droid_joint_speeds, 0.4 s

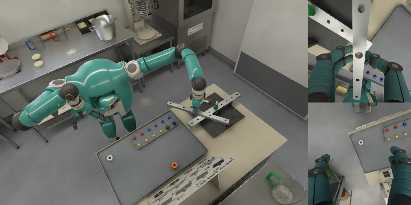R joints 111 48 -51 102 115 -114 -3, 366 -71 328, 0 0 -100, 0 100 0, 126, tips 0 -75 146, 12 74 147, -12 74 147. L joints 71 105 -59 96 -75 90 -33, 389 515 168, 0 1 -100, 72 -70 -1, 19, tips 0 17 143, 12 -19 146, -12 -19 146. Torso joints 474. Base. Camera 999 162 1099, -64 11 -76, 29 95 -10

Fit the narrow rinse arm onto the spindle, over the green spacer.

[0.00, 0.00, 0.00, 0.00, 0.00, 0.00, 0.00, 0.00, 0.000, 0.000, 0.000, 0.000, 0.000, 0.000, 0.000, 0.000, 0.000, -0.21, 0.19, -0.08, -0.50, 0.10, -0.11, -1.38, 0.96, 0.000, 0.000, 0.000, 0.000, 0.000, 0.000, 0.000, 0.000, 0.000, 0.000, 0.000, 0.000, 0.000]
